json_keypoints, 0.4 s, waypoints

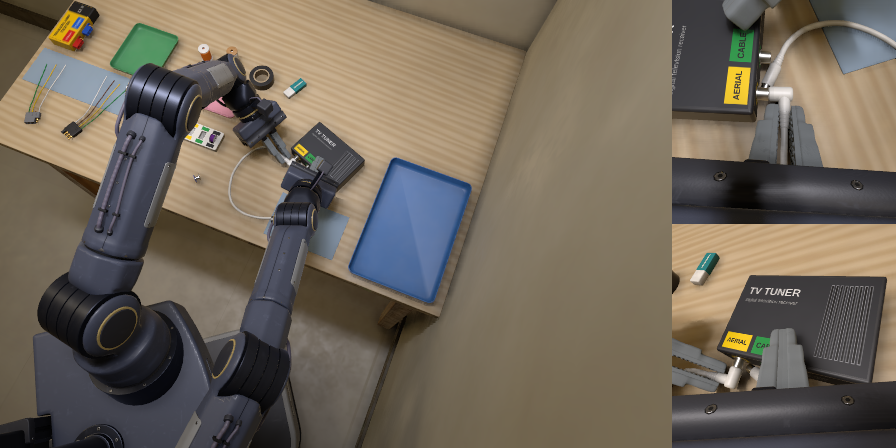R 479 476 831, 37 74 -56, 77 -58 -26, 0. L 404 528 804, 34 -58 -74, -86 -50 0, 9. Camera 397 18 1792, 8 30 -95, 97 -26 0
{"right": {"points": [435.2, 387.1, 897.8, 471.7, 481.9, 833.1, 487.1, 470.3, 828.0]}, "left": {"points": [362.5, 598.0, 892.7, 391.2, 520.9, 804.2, 416.2, 535.5, 804.3]}}

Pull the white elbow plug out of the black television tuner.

{"right": {"points": [435.4, 386.7, 880.3, 470.7, 479.5, 812.2, 486.1, 467.8, 807.2]}, "left": {"points": [355.6, 593.9, 891.2, 385.5, 517.1, 803.4, 403.2, 527.0, 803.1]}}
